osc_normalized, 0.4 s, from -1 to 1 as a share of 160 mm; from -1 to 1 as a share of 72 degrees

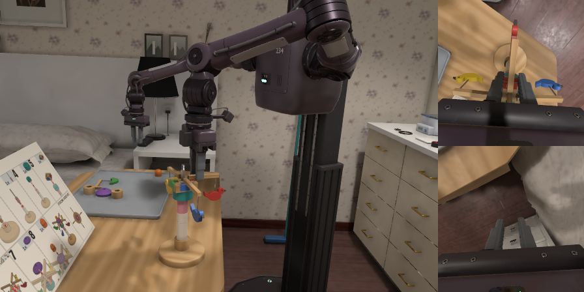R 437 -622 112, 0 0 -100, 69 -73 0, 23. L 499 202 224, 1 1 -100, -1 100 1, 23. Base. Camera 852 976 520, -46 -85 -25, -89 46 4

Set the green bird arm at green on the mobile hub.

[-0.002, 0.000, -0.227, 0.000, 0.000, 0.000, 0.59, -0.033, -0.051, 0.182, -0.108, 0.033, 0.432, 0.53, 0.000, 0.000, 0.000]
